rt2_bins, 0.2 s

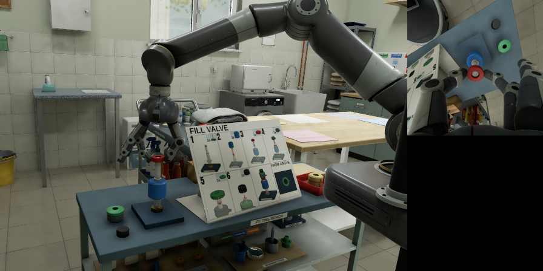R 418 535 973, 0 0 -100, 32 95 0, 32, tips 0 -28 176, 30 100 175, 0 27 178, -30 100 175. Camera -482 702 1259, 92 -31 -23, -31 -95 5

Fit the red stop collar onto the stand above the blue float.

0 128 128 119 128 128 128 225 128 128 128 128 128 128 128 128 128 128 128 128
